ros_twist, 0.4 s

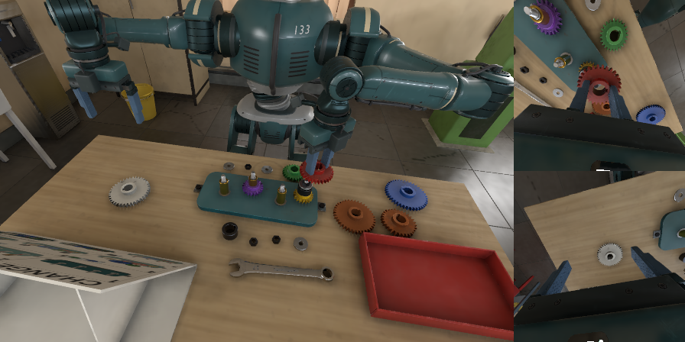R 367 -347 182, 0 -1 -100, -1 100 -1, 110. L 375 139 112, -1 1 -100, -65 76 1, 35. Base. Camera 822 56 502, -71 -10 -69, -16 99 3

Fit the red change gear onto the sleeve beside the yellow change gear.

right_twist: {linear: {x: 0.000, y: 0.000, z: 0.000}, angular: {x: 0.00, y: 0.00, z: 0.00}}
right_gripper: {position: 0.110}
left_twist: {linear: {x: 0.091, y: -0.152, z: 0.001}, angular: {x: 0.01, y: 0.00, z: 1.22}}
left_gripper: {position: 0.025}
cmd_vel: {linear: {x: 0.000, y: 0.000}, angular: {z: 0.000}}
